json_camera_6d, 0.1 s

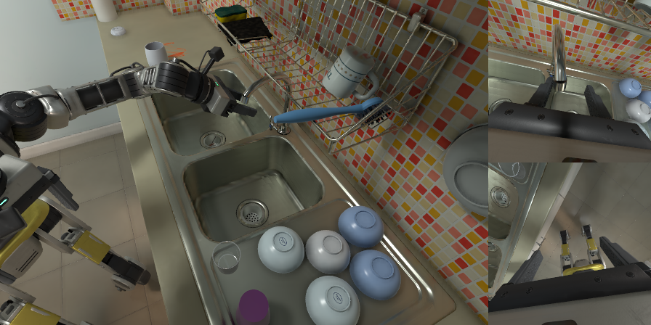R -304 111 396, 1 64 77, -35 72 -60, 110. L 4 -152 695, 75 11 66, 42 69 -59, 61. Camera 1524, -1 -64 -76
{"right": {"position": [-0.304, 0.111, 0.396], "rotation": [0.938, 0.261, -0.230, -0.347, 0.719, -0.602], "gripper": 0.110}, "left": {"position": [0.004, -0.152, 0.695], "rotation": [0.516, -0.715, -0.471, 0.420, 0.691, -0.589], "gripper": 0.061}}

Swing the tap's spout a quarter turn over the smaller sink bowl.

{"right": {"position": [-0.305, 0.111, 0.396], "rotation": [0.938, 0.261, -0.229, -0.347, 0.720, -0.601], "gripper": 0.110}, "left": {"position": [0.021, -0.137, 0.682], "rotation": [0.515, -0.715, -0.473, 0.418, 0.692, -0.589], "gripper": 0.060}}
